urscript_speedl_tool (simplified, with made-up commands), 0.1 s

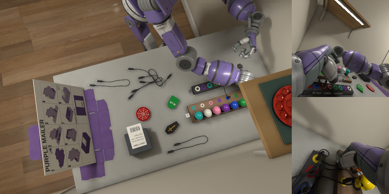R 598 1146 335, 11 99 -1, 99 -11 4, 0, tips 35 65 102, 20 42 64, 5 40 64, -10 38 58. L 461 991 458, -79 31 -53, -41 38 83, 10, tips 17 -29 106, 17 -66 107, 6 -43 74, -10 -40 66. Base. Camera 1181, 1 97 23, 100 -1 0

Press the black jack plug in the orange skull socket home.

right: speedl(in_tool([0.001, 0.002, 0.033, 0.00, 0.00, 0.00]), a=5)
right: rq_move(255)
right: set_thumb([0.000, 0.000, 0.000])
right: set_index([0.000, 0.000, 0.000])
right: set_middle([0.000, 0.000, 0.000])
right: set_ring([0.000, 0.000, 0.000])
left: speedl(in_tool([0.000, 0.000, 0.000, 0.00, 0.00, 0.00]), a=5)
left: rq_move(228)
left: set_thumb([0.000, 0.000, 0.000])
left: set_index([0.000, 0.000, 0.000])
left: set_middle([0.000, 0.000, 0.000])
left: set_ring([0.000, 0.000, 0.000])
set_base([0.000, 0.000, 0.00])
